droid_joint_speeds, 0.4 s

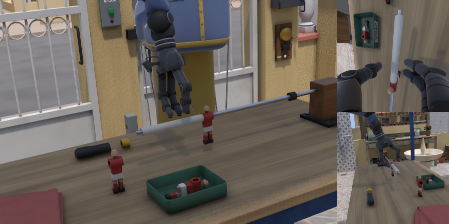R joints 105 33 -115 90 -57 -1 -53, 950 -169 957, 34 11 -93, -87 -33 -35, 55, tips 0 -39 176, 15 38 178, -15 38 178. Torso joints 693. Camera 2247 -328 1378, -95 9 -31, 12 99 -7

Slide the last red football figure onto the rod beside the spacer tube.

[0.02, 0.06, -0.03, -0.38, 0.04, 0.23, -0.37, 0.63, 0.000, -0.003, 0.000, 0.000, 0.000, 0.000, 0.000, 0.000, 0.000, -0.001]
